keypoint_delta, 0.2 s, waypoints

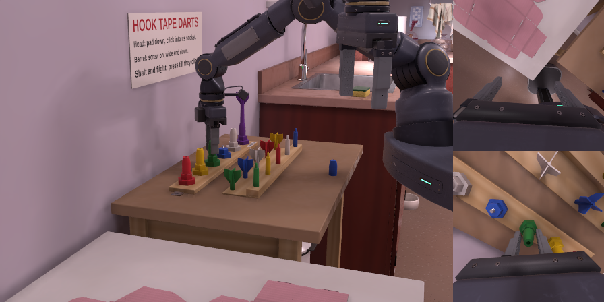R -40 367 1409, 0 100 0, 33 0 -94, 31. L 207 127 814, 0 100 0, -18 0 98, 110. Camera 1266, 0 26 97, 100 0 0

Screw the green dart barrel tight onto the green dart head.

R499500500479500485522500515 L500500500
